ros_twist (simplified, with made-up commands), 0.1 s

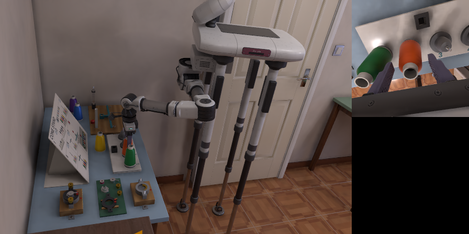R 535 251 108, 0 0 -100, 25 -97 0, 68. Base. Camera 432 1552 998, -8 -87 -49, -99 3 11

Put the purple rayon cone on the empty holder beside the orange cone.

twist: {linear: {x: 0.011, y: -0.005, z: 0.119}, angular: {x: 0.00, y: 0.00, z: 0.00}}
gripper: {position: 0.068}
cmd_vel: {linear: {x: 0.000, y: 0.000}, angular: {z: 0.00}}
